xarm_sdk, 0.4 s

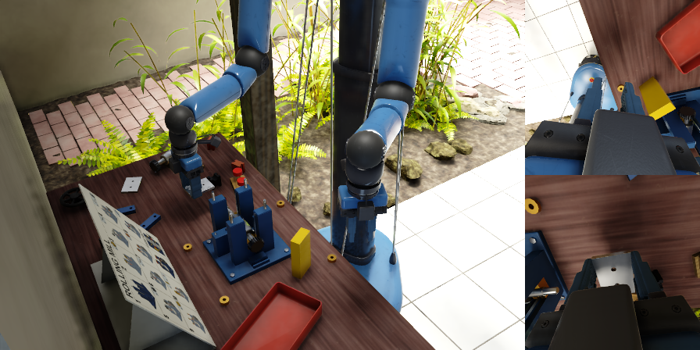R 468 -205 896, 0 -1 -100, -32 -95 1, 51. L 457 317 981, 0 0 -100, 64 -77 0, 30. Base. Camera 1221 696 1778, -61 -52 -60, -60 79 -7
right.set_servo_cartesian([468.2, -205.2, 895.9, 179.5, -0.4, -18.9])
right.set_gripper_position(462)
left.set_servo_cartesian([457.5, 316.8, 981.1, 179.8, -0.2, 39.9])
left.set_gripper_position(270)
base.move(0.0, 0.0, 0.0)

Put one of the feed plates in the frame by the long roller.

right.set_servo_cartesian([504.4, -145.5, 967.3, 180.0, 0.3, -20.7])
right.set_gripper_position(373)
left.set_servo_cartesian([457.6, 316.7, 981.1, 179.8, -0.2, 39.9])
base.move(0.0, -0.1, 0.0)
